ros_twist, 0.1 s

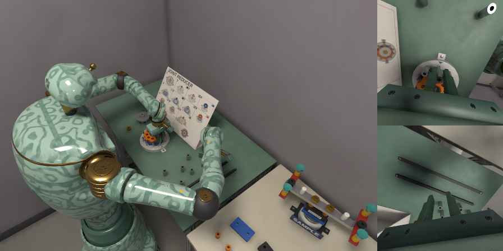R 468 -282 115, 0 0 -100, -81 -59 0, 30. L 400 25 78, 0 1 -100, -100 0 0, 17. Base. Camera 34 -723 1002, 42 57 -71, 80 -59 0

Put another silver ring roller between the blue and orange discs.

right_twist: {linear: {x: 0.000, y: 0.000, z: 0.000}, angular: {x: 0.00, y: 0.00, z: 0.00}}
right_gripper: {position: 0.030}
left_twist: {linear: {x: -0.003, y: 0.011, z: -0.015}, angular: {x: 0.00, y: 0.00, z: 0.00}}
left_gripper: {position: 0.000}
cmd_vel: {linear: {x: 0.000, y: 0.000}, angular: {z: 0.00}}
